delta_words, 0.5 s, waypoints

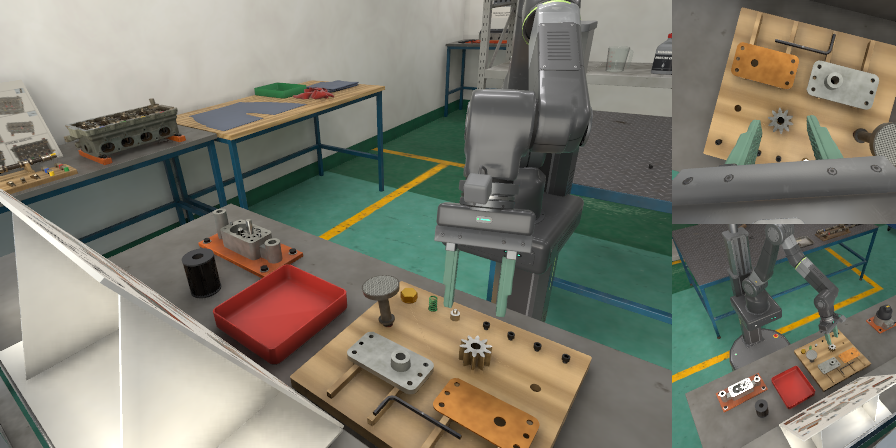R 151 355 443, -15 92 -35, -93 -1 36, 52. Base. Camera 465, -3 46 89, 100 7 0

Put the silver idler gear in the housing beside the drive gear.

R right 8 down 30 near 8 tipnear 2 cw 2 tipleft 1 B500500500
